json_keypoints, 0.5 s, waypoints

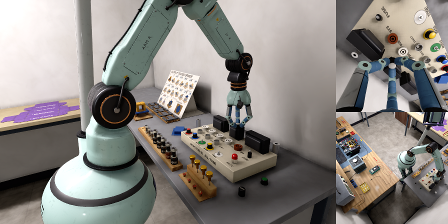R 477 10 152, 7 -1 -100, -34 94 -3, 15, tips 0 -14 146, 13 7 146, -15 9 146. Base. Camera -104 -574 493, 39 86 -33, 90 -43 -5
{"arm": {"points": [469.4, 11.5, 271.7, 483.4, -6.3, 152.6, 471.4, 26.3, 151.4], "thumb": [0.0, -13.8, 145.8], "index": [13.3, 7.3, 146.1], "middle": [-14.7, 8.9, 145.9]}, "base": [0.0, 0.0, 0.000]}

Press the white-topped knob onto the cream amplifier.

{"arm": {"points": [360.2, -12.7, 237.7, 370.1, -24.0, 118.2, 363.2, -4.8, 117.6], "thumb": [0.0, 0.8, 137.9], "index": [-6.7, -1.7, 134.1], "middle": [4.4, -2.7, 134.5]}, "base": [-0.1, 0.1, 0.000]}
